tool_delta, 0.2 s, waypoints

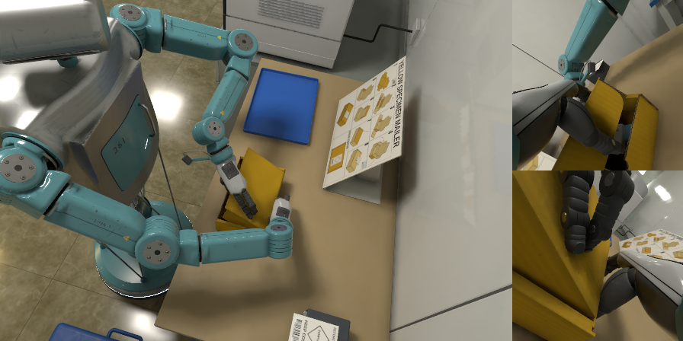R 129 967 452, -1 98 20, 32 -18 93, 89, tips 16 -5 125, 21 99 125, 4 99 125. L 17 892 465, 25 96 -13, -53 25 81, 96, tips 18 6 124, 20 -108 123, 3 -101 125. Base. Camera 1843, 6 84 54, 100 -7 0

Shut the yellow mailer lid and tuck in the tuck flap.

R499500501500500500482t500514502i499489502m500494500 L503503507492497503482t497497501i501510503m500501500 B500500500
